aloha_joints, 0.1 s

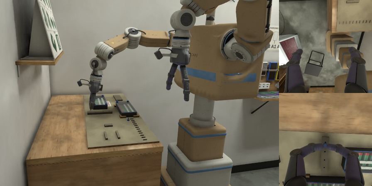R joints 96 3 -125 50 -57 17 -126, 550 -181 38, 18 0 -98, 0 -100 0, 6, tips 0 -12 130, 0 11 130. L joints 139 40 -112 136 -71 33 -86, 279 255 232, 0 0 -100, 0 -100 0, 126, tips 0 75 146, 0 -74 147. Torso joints 502. Base. Camera 608 942 413, -26 -93 -25, -96 26 4
[2.435, 0.699, -1.953, 2.369, -1.244, 0.570, -1.501, 1.00, 0.000, 0.075, 0.146, 0.000, -0.074, 0.147, 1.669, 0.051, -2.190, 0.879, -1.001, 0.299, -2.197, 0.05, 0.000, -0.012, 0.130, 0.000, 0.011, 0.130, 0.502, 0.000, 0.000, 0.000]

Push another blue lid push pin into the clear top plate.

[2.435, 0.699, -1.953, 2.369, -1.244, 0.570, -1.500, 1.00, 0.000, 0.075, 0.146, 0.000, -0.074, 0.147, 1.720, 0.104, -2.135, 1.032, -1.041, 0.238, -2.138, 0.00, 0.000, -0.006, 0.127, 0.000, 0.001, 0.125, 0.502, 0.000, 0.000, 0.000]
